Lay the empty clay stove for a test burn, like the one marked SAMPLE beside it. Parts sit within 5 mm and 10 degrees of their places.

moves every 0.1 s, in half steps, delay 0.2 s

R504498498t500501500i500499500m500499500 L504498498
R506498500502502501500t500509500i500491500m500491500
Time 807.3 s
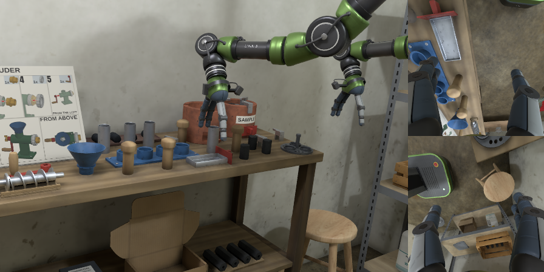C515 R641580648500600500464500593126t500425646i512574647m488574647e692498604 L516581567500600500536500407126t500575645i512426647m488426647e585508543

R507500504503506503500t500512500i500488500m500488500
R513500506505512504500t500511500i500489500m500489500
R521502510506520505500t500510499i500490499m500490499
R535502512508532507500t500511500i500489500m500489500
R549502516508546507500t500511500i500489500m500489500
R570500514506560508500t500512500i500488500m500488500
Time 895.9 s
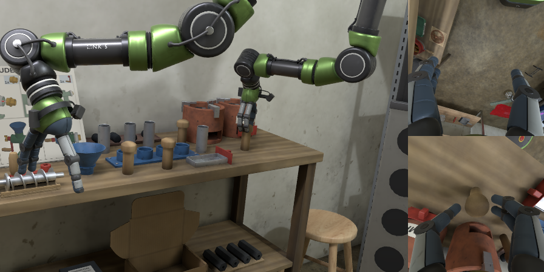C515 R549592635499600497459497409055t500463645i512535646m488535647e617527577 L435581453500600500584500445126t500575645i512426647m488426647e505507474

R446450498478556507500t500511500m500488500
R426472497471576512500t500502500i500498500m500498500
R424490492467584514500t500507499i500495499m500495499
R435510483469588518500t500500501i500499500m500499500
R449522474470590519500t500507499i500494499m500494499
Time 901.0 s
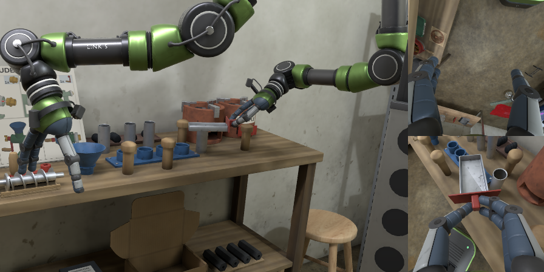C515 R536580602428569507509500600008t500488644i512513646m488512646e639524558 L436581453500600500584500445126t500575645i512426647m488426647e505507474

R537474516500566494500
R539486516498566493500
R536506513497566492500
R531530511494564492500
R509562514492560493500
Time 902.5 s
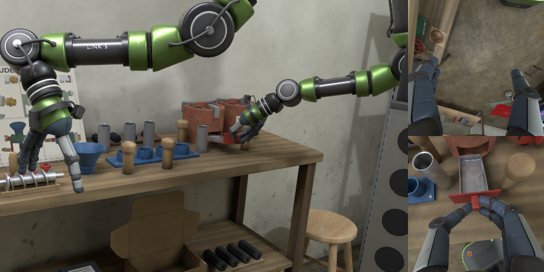C515 R539597610468578554586501551008t500488644i512513646m488512646e650523565 L436581453500600500584500445126t500575645i512426647m488426647e505507474

R502500501503502500500
R499502504
R495504512507504498500
R490508521511506496500
R481514534517506499500
R472520547520506504500
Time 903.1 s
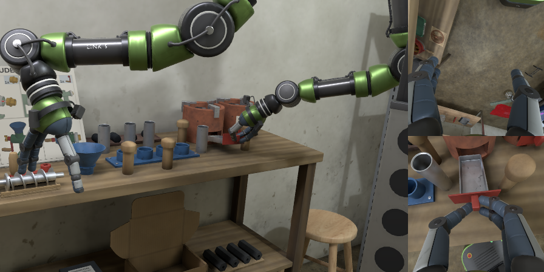C515 R539598611469577556587499550008t500488644i512513646m488512646e649523566 L435581453500600500584500445126t500575645i512426647m488426647e505507474

R467524559519504509500
R466524563518502510500
R465518565513500509500
R466512566509500505500
R469506563506498502500i500479489
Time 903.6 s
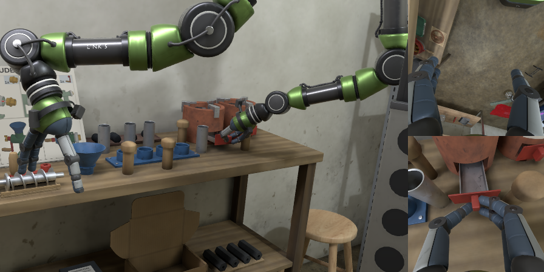C515 R531603624469567567589495546008t500488644i512513646m488512646e637526569 L435581453500600500584500445126t500575645i512426647m488426647e505507474

R474504557503496500500
R482504545500492500500
R488502535502490501500
R494502522502490501500
R498500514
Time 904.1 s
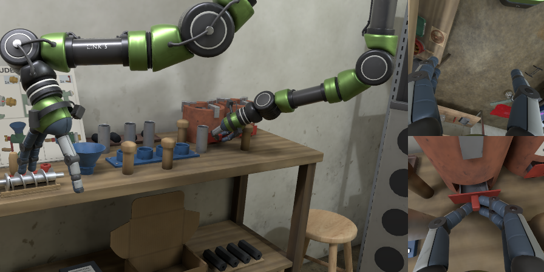C515 R525605636466565568587495548008t500488644i512512646m488512646e627527571 L435581453500600500584500445126t500575645i512426647m488426647e505507474

hold
R500498503502498501500
hold
hold
hold
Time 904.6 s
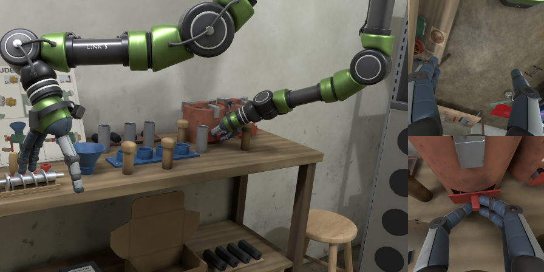C515 R524605639463564567586495551008t500488644i512512646m488512646e626527572 L436581453500600500584500445126t500575645i512426647m488426647e505507474

Rt500516492i500484492m500484493
R503498500500500500500t500506498i500494498m500494498
Rt500499500i500501500m500501500
Rt500498500i500502500m500502500
Rt500497500i500503500m500503500
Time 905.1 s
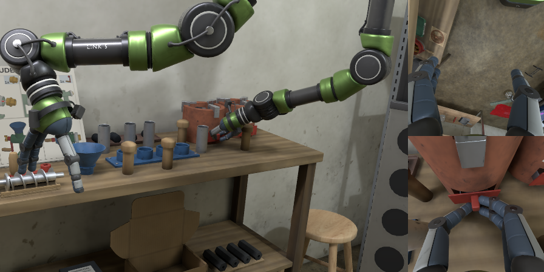C515 R524605639463564567585495552010t500486645i512513647m488513646e626527572 L435581453500600500584500445126t500575645i512426647m488426647e505507474

Rt500497500i500504500m500504500
Rt500494500i500506500m500507500
hold
Rt500496501m500504500
hold
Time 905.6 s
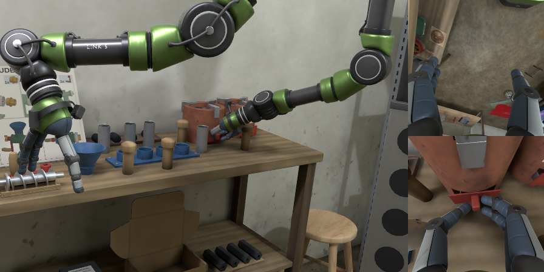C515 R524605638463564567585495552021t500481645i512518647m488519647e626527572 L435581453500600500584500445126t500575645i512426647m488426647e505507474

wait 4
R503496500
R504492498
R504486495
R504476490
R503466487
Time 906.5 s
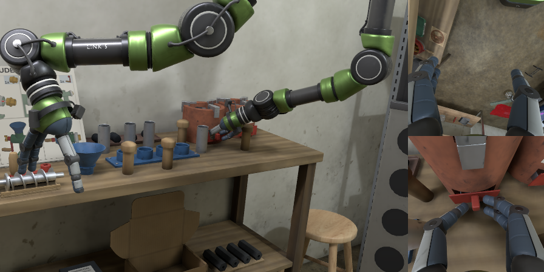C515 R524604638463564567585495552026t500478646i512521647m488521647e627527572 L435581453500600500584500445126t500575645i512426647m488426647e505507474

R503454484
R506442484
R509428484
R513418479t500496500i500504500m500504500
R517408475t500488500i500512500m500512500
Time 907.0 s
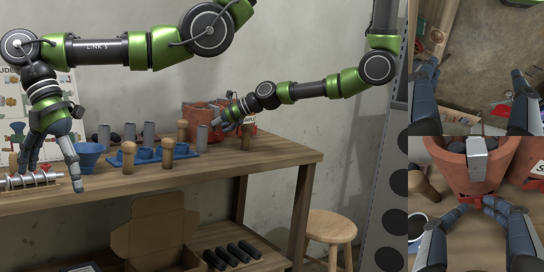C515 R525595635463564567585495552026t500478646i512521647m488521647e631527569 L435581453500600500584500445126t500575645i512426647m488426647e505507474

R523404470t500496500i500504500m500503500
R529406464t500491500i500509500m500509500
R531414461t500490500i500510500m500510500
R530426462
R526440467t500494500
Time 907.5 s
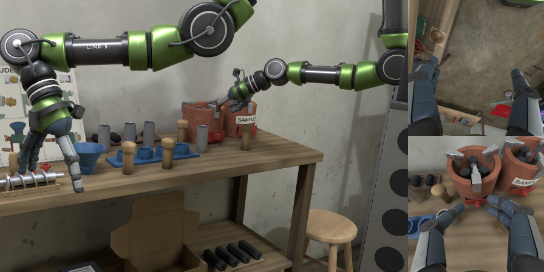C515 R529575628463564567585495552044t500469646i512530647m488530647e641525565 L435581453500600500584500445126t500575645i512426647m488426647e505507474

R520458475
R514474483
hold
hold
R503498500
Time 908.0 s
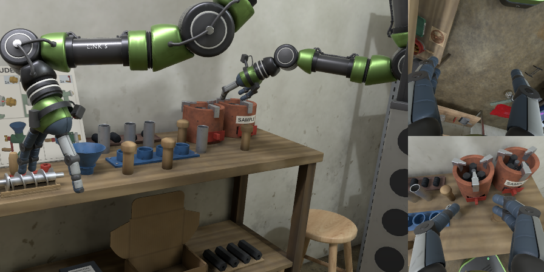C515 R533564622463564567585495552060t500461646i512537647m488538647e649523564 L436581453500600500584500445126t500575645i512426647m488426647e505507474

hold
hold
hold
hold
hold
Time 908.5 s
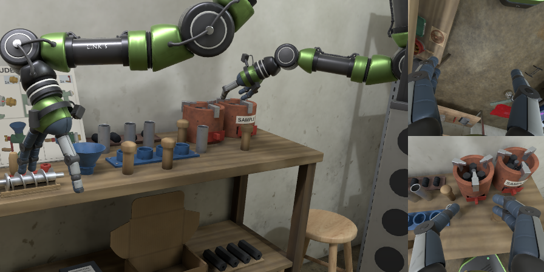C515 R533564622463564567585495552060t500461646i512538647m488538647e650523564 L435581453500600500584500445126t500575645i512426647m488426647e505507474

hold
hold
hold
hold
hold
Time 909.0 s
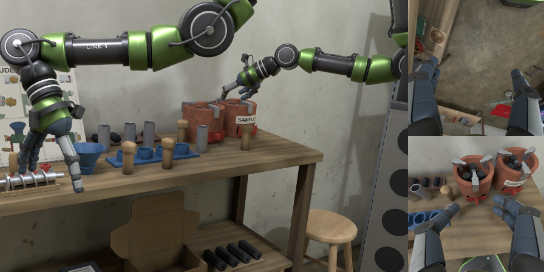C515 R533564622463564567585495552060t500461646i512538647m488538647e650523564 L436581453500600500584500445126t500575645i512426647m488426647e505507474

done
